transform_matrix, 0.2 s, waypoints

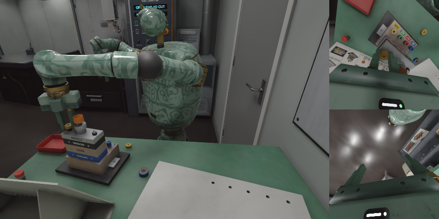R 294 -362 186, 0 0 -100, 0 100 0, 110. L 610 154 183, 0 0 -100, -88 47 0, 23. Base. Camera 659 780 497, -54 -72 -44, -79 61 -2
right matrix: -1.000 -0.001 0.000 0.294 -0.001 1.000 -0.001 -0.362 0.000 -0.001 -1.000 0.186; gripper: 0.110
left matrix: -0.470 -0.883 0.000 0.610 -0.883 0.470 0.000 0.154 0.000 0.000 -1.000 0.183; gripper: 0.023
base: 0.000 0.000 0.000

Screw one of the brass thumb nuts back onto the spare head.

right matrix: -1.000 -0.001 0.000 0.294 -0.001 1.000 -0.001 -0.361 0.000 -0.001 -1.000 0.186
left matrix: -0.470 -0.883 -0.001 0.609 -0.883 0.470 0.000 0.154 0.000 0.001 -1.000 0.183; gripper: 0.038
